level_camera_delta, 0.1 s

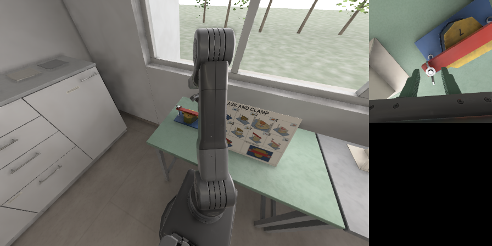R 122 584 657, 0 100 0, -59 0 81, 40. Base. Camera 1564, 0 73 68, 100 0 0

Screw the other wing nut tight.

R500514502500498500475 B500500500
